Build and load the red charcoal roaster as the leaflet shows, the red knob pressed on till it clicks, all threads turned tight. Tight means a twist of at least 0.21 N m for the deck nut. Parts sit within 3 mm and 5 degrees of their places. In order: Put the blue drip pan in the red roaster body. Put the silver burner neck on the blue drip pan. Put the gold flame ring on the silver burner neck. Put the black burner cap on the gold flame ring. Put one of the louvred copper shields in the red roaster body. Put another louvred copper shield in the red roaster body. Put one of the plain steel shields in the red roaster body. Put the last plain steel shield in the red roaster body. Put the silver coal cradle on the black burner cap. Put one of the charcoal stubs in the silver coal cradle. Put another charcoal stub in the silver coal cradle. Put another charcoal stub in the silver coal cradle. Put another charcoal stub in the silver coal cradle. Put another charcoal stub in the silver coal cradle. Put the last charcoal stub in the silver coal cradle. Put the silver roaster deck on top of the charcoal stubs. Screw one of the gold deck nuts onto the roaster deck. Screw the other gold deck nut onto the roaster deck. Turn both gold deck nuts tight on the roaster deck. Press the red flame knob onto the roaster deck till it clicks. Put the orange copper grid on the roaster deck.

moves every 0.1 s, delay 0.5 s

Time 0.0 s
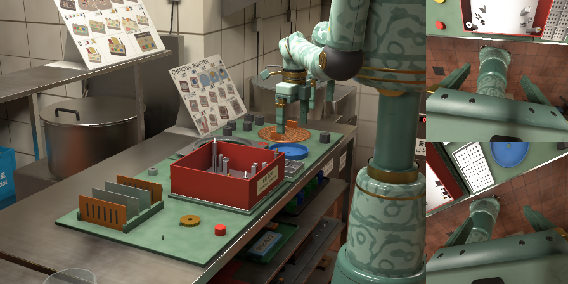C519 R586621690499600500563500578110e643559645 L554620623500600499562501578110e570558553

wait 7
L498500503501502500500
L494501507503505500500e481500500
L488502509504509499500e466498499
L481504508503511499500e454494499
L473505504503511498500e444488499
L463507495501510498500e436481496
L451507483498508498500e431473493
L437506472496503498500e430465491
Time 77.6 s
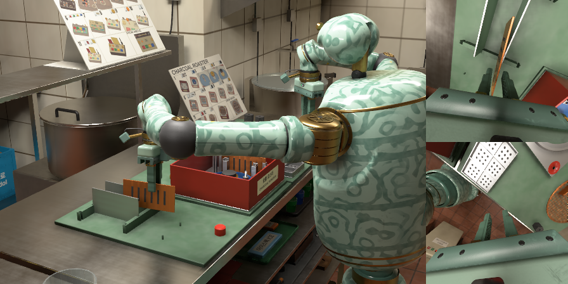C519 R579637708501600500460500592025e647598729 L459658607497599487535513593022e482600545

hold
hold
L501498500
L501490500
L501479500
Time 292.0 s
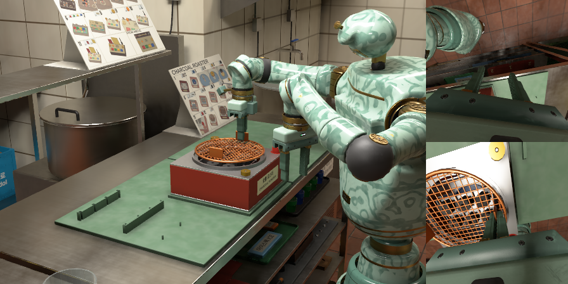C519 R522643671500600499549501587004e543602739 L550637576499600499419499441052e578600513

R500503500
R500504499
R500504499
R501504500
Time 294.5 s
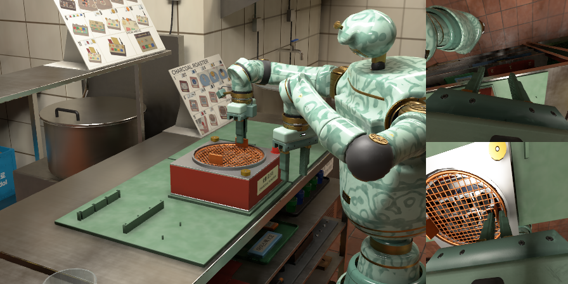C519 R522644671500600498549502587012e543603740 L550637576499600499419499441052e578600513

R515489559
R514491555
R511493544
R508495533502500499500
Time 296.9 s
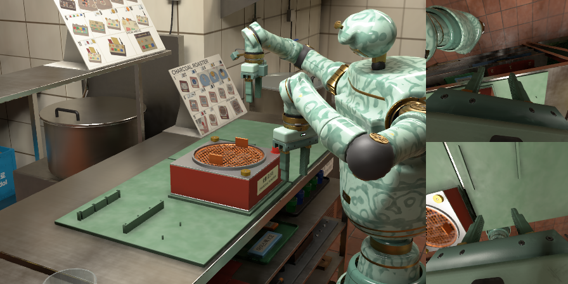C519 R535625723500600500549500587060e584596769 L550637576499600499419499441052e578600513

hold
hold
hold
hold
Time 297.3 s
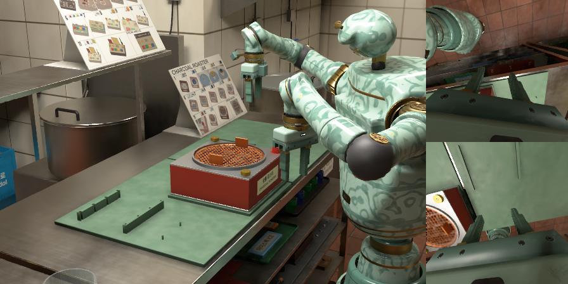C519 R535625723500600500549500587060e584596769 L550637576499600499419499441052e578600513

done
